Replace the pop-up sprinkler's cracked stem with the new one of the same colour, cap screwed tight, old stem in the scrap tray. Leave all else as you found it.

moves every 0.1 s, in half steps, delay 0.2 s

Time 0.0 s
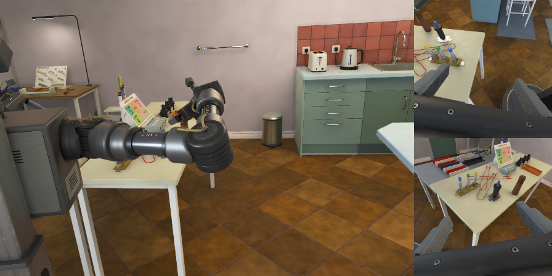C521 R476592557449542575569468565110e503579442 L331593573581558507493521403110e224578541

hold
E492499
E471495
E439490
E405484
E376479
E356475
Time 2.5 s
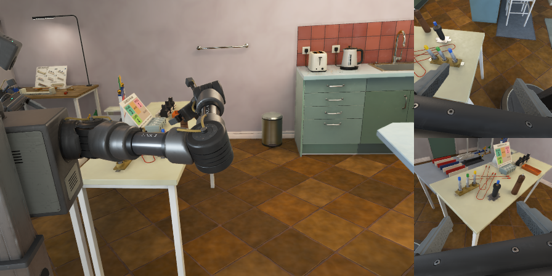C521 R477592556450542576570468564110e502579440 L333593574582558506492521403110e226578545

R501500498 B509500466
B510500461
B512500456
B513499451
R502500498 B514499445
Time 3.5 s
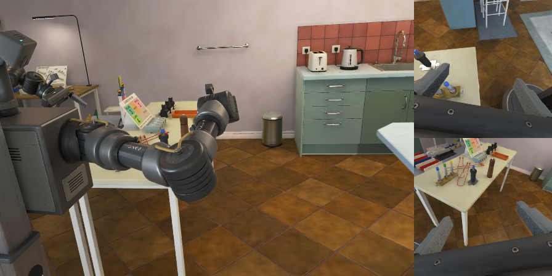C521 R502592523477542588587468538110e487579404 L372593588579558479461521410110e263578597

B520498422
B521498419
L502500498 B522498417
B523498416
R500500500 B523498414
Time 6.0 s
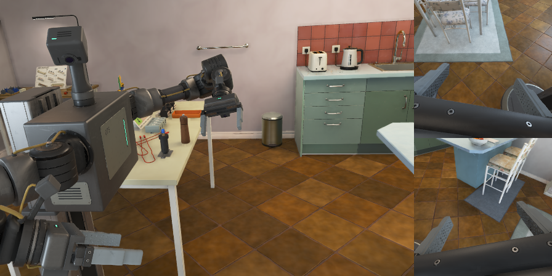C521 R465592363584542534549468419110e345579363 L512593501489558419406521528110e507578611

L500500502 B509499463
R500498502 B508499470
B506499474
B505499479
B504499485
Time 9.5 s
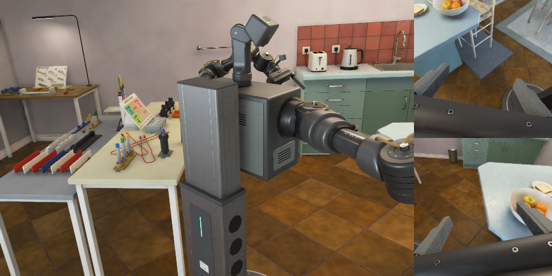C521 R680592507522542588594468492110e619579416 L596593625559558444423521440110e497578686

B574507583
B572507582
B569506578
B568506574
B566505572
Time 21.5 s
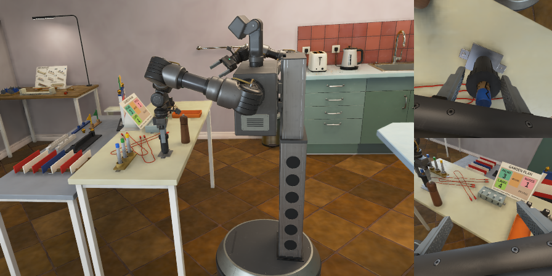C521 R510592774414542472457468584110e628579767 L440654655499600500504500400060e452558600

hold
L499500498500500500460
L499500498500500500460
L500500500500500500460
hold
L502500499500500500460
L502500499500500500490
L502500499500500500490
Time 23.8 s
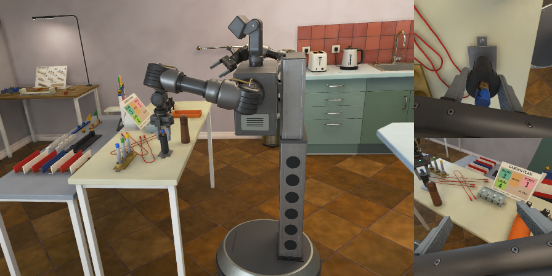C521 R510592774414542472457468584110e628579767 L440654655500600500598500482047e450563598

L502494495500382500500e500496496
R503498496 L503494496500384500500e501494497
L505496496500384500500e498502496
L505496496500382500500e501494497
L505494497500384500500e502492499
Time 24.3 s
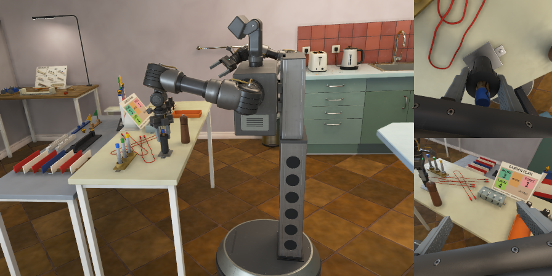C521 R510592774414542472457468584110e628579767 L440653655500600500565500576047e450563598

L505494497500384500500e502492499
L505494497500384500500e499500498
L506496499500384500500e501498502
L506494499500384500500e500498500
L506494499500386500500e503492501
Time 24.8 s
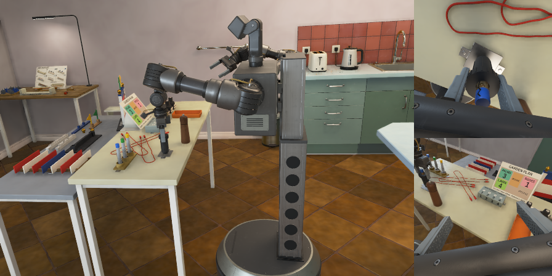C521 R509592774414542472457468584110e628579767 L440653654500600500466500594047e450563597

L505494502500384500500e501498502
L505494502500382500500e502498504
L505494502500384500500e501500502
L504494503500382500500e502498504
L504494503500384500500e504490503
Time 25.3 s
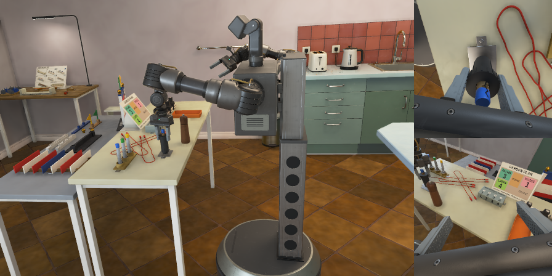C521 R510592774414542472457468584110e628579767 L440653654500600500402500519047e450563597

L502494504500384500500e502496504
L502494504500382500500e498508501
L502494504502390499500e500498500
L499496503502430499500
L499496503500474500500
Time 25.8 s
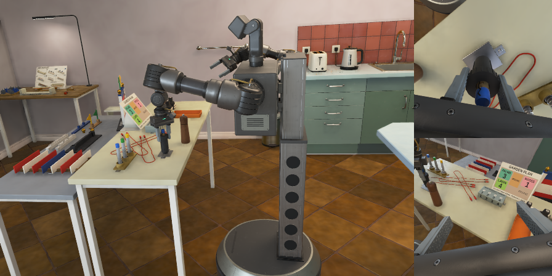C521 R510592774414542472457468584110e628579767 L440653654500600500433500426047e450563597

hold
L499496503502500499500
hold
L500500500500500500500
hold
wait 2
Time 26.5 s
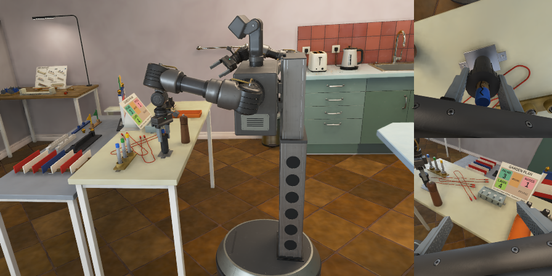C521 R510592774414542472457468584110e628579767 L440653654500600500442500418047e450563598

L500500500500500500514
hold
hold
hold
L500500500500504500500
L500498500502538499500
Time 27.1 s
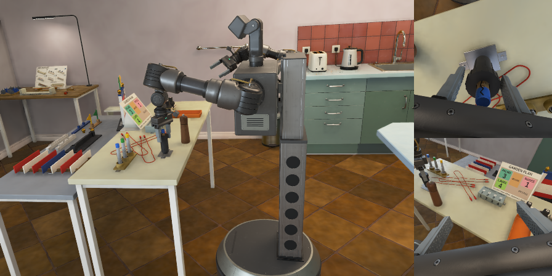C521 R510592774414542472457468584110e628579767 L440653654500600500443499418061e450563598

L500496500502582499500
L500498500500608500500e510472507
L500500500498614501500
L500500500500616500500
L498500501500616500500e512472507
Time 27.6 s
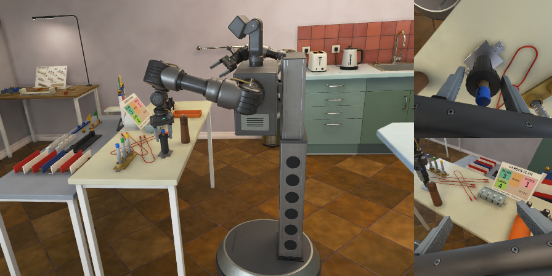C521 R510592774414542472457468584110e628579767 L440653654500600500404500473061e452559599

L499500498500614500500
L500500500500616500500
L500500500500616500500e515472513
L500500500500614500500
L500500500500616500500e510482507
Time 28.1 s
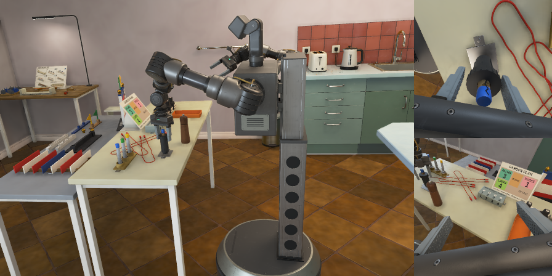C521 R510592774414542472457468584110e628579767 L440653654500600500427500568061e455552602

L500500500500616500500e502496499
L500500500502616499500e499500498
L499500498500614500500e498502496
L500500500501616502500
L500500500500616500500e499500498
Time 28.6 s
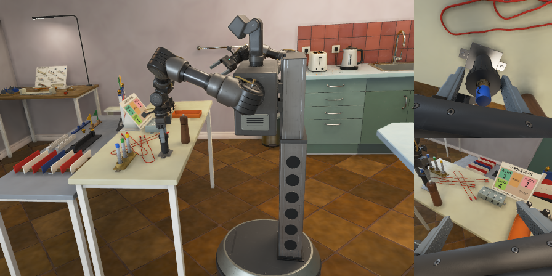C521 R510592774414542472457468584110e628579767 L440653654500600500521500598061e456550603

L500498500500614500500e499500498
L499500498500614500500e499500498
L500500500500616500500e499502498
L500500500500616500500
L500500500500614500500e500500500
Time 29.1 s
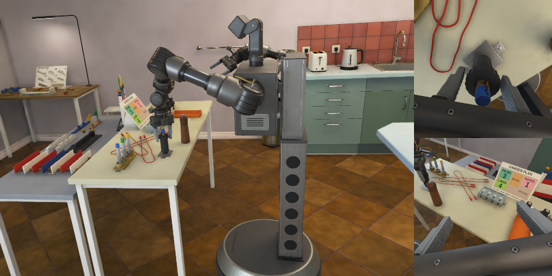C521 R510592774414542472457468584110e628579767 L440653654500600500595500532061e456550603

L500498500500614500500e499500498
R500500500 L501500497500616500500e499500498
L499500498500618500500e500500500
L500500500500614500500
L500500500500614500500
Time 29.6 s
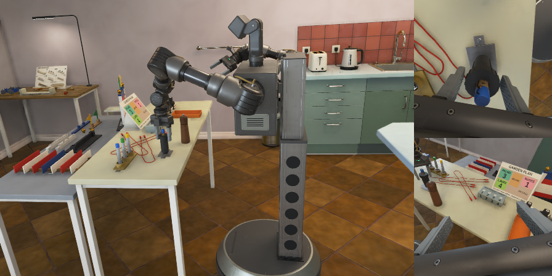C521 R510592774414542472457468584110e628579767 L440653654500600500576500435061e456550603

L500498500500616500500
L502500499500614500500
L500500500500578500500
L499500498500534500500
hold
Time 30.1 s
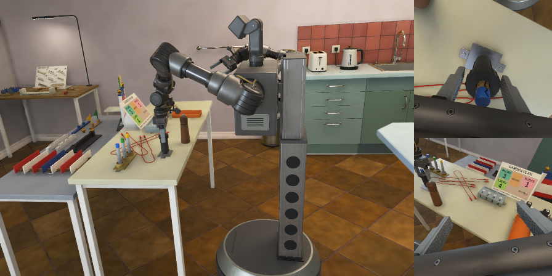C521 R510592774414542472457468584110e628579767 L440653654500600500492500400061e460545606

L500500500500500500476
hold
hold
hold
hold
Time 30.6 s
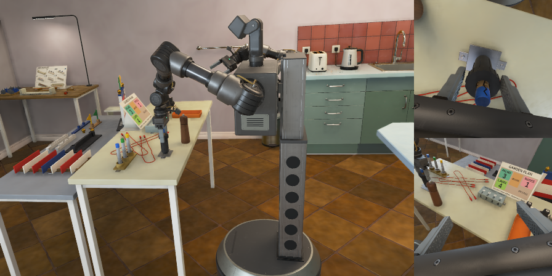C521 R510592774414542472457468584110e628579767 L440653654500600500489500401047e460545606

hold
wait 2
L500498500500454500500
L500498500500408500500
L500496500500384500500
L499496498500382500500
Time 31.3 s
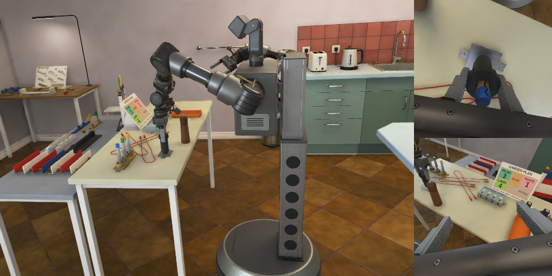C521 R510592774414542472457468584110e628579767 L440653654500600500520500402047e458547605

L501496497500384500500
L501494497500384500500
L501494497500384500500
L501494497500384500500
L501494497500384500500
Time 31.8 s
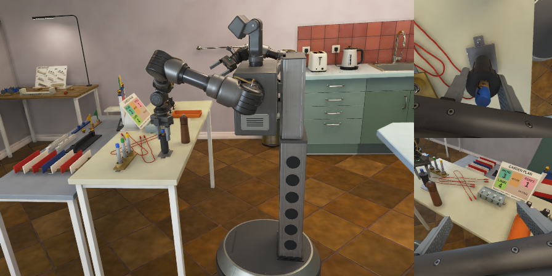C521 R510592774414542472457468584110e628579767 L440653655500600500595500468047e454554601

L501494497500382500500
L501494497500384500500
L503494496500384500500
L504494498500384500500e492520493
L504494498500384500500e498502496
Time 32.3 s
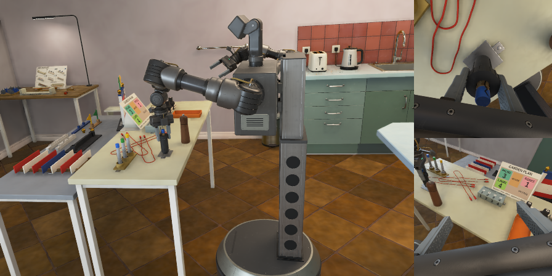C521 R510592774414542472457468584110e628579767 L440653655500600500576500565047e451561598

L504494498500384500500e500500500
L504494498500384500500e502494499
L504494498500382500500e500500500
L504494498500382500500e502494499
L504494498500384500500e499500498
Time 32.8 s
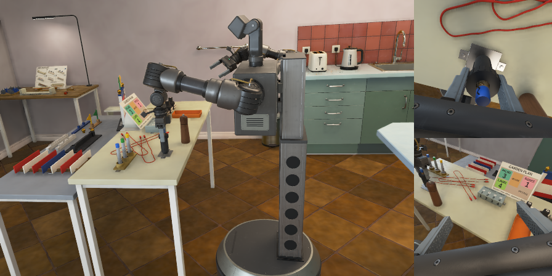C521 R510592774414542472457468584110e628579767 L440653654500600500482500598047e450562598

L504494498500384500500e502492499
L504494500500384500500
L503494501500384500500e503492501
L503494501500384500500e503492501
L503494501500382500500e503490501
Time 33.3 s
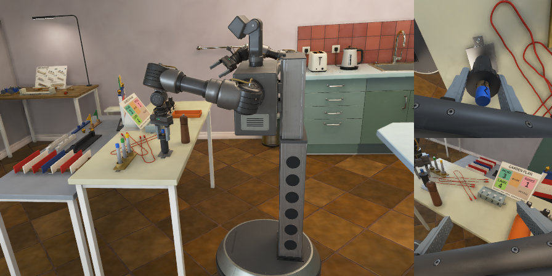C521 R510592774414542472457468584110e628579767 L440653654500600500410500544047e450563597

L503494501500384500500e500500500
L503494501500386500500e501494497
L503494501500382500500
L502494499500390500500
L500494500500430500500e496512497
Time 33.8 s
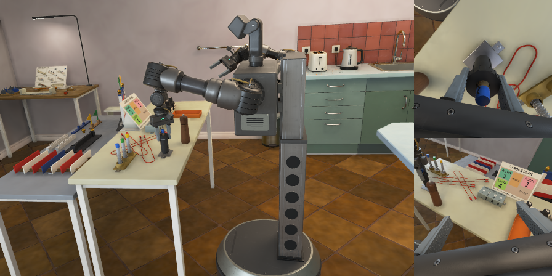C521 R510592774414542472457468584110e628579767 L440653654500600500423500437047e450563598

L500494500500470500500
hold
hold
L500500500
hold
hold
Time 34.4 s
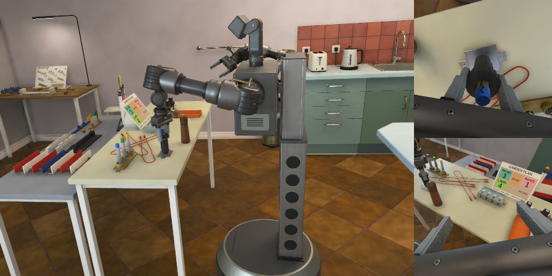C521 R510592774414542472457468584110e628579767 L440653654500600500446500416047e449565597

hold
L500500500500500500514
hold
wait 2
L502500499500504500500
L502498499500538500500
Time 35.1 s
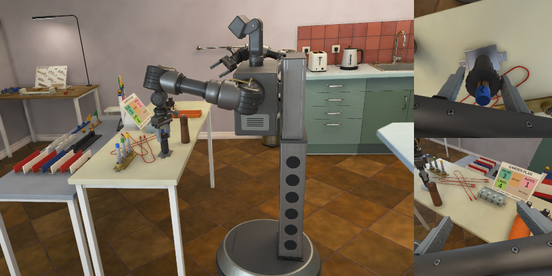C521 R510592774414542472457468584110e628579767 L440653654500600500446500416061e449565597

L500496500500582500500
L499496498500610500500e509472505
L500500500500616500500
L500502500500616500500
L502502499500616500500e511474508
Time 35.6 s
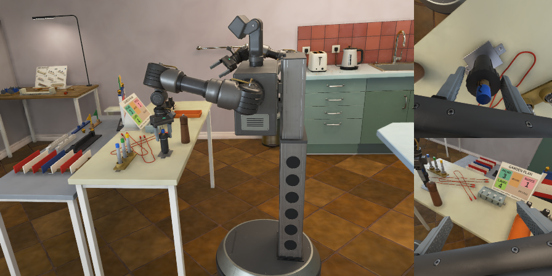C521 R510592774414542472457468584110e628579767 L440652654500600500409500459061e451560598

L500500500500616500500
L500500500500616500500
L500500500500616500500e513472509
L499500498500616500500
L499498498500616500500
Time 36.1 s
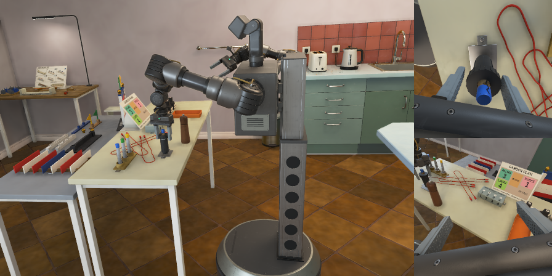C521 R510592774414542472457468584110e628579767 L440653654500600500418500557061e454554601

L500500500500616500500
L500500500500616500500e508486507
L500500500500618500500e503496501
L500498500500616500500
L499500498500614500500e499500498
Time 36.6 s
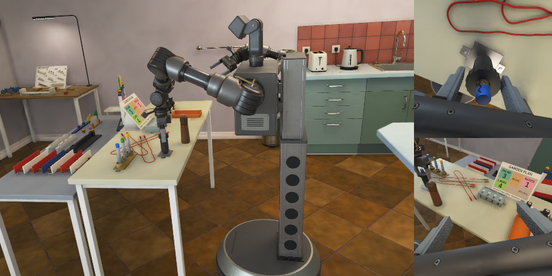C521 R510592774414542472457468584110e628579767 L440653654500600500508500600061e456550603

L499498498500616500500e497500495
L502502499500616500500e498502496
L500500500500616500500e499500498
L500500500500616500500
L500500500500616500500e499500498
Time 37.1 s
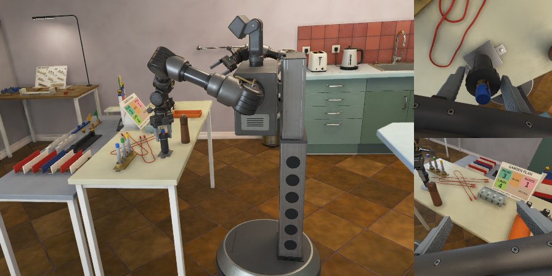C521 R510592774414542472457468584110e628579767 L440653654500600500590500544061e456549603

L502500499500616500500e496506495
L500500500500616500500e498504496
L497498499500616500500e500500500
L500500500500616500500e500500500
L500500500500616500500e500498500
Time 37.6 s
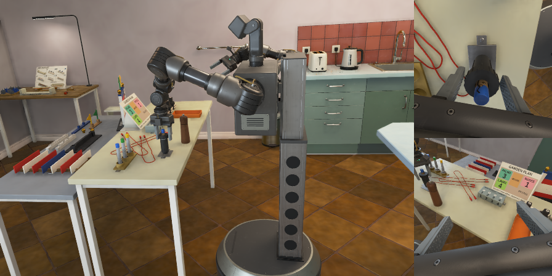C521 R510592774414542472457468584110e628579767 L440653654499600500584500445061e456549603

L502500499500616500500
L500498500500614500500
L500500500500578500500
L500500500500536500500
hold
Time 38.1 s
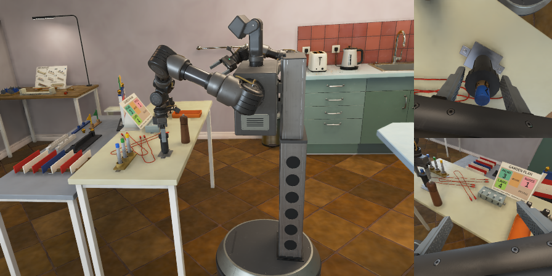C521 R510592774414542472457468584110e628579767 L440653654500600500498500400061e458547604

L499500498500500500476
hold
hold
hold
hold
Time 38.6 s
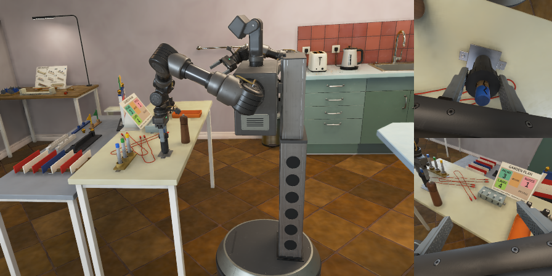C521 R510592774414542472457468584110e628579767 L440653654500600500491500400047e458546604

hold
L500498500500454500500
L500498500500408500500
L500496500500384500500
L501496497500384500500
L501496497500384500500
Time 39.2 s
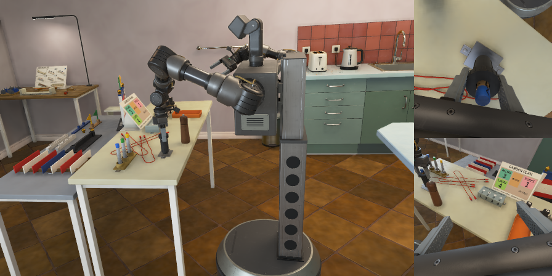C521 R510592774414542472457468584110e628579767 L440653655500600500541500409047e456550602

L501494497500384500500
L501494497500382500500
L501494497500382500500
L501494497500384500500
L501494497502384499500
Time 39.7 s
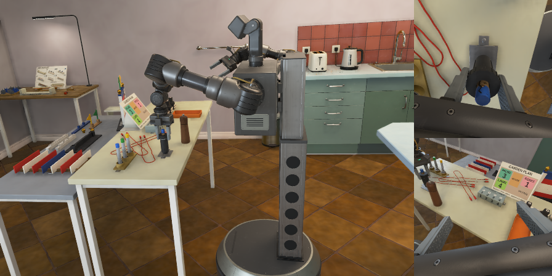C521 R510592774414542472457468584110e628579767 L440653655499600500599501490047e452557599

L503494496502384499500
L504494498500384500500e495514494
L504494498499382498500e501500502
L504494498502384499500e501494497
L504494498502384499500e501494497
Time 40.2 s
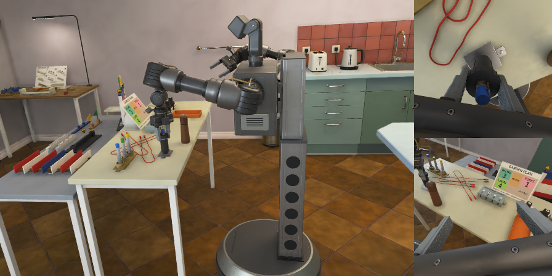C521 R510592774414542472457468584110e628579767 L440653655499600500559500580047e450562598

L504494498502384499500e499500498
L504494498502382499500e499498498
L504494498502384499500e499500498
L504494498502384499500e501494497
L504494500502384499500e501494497
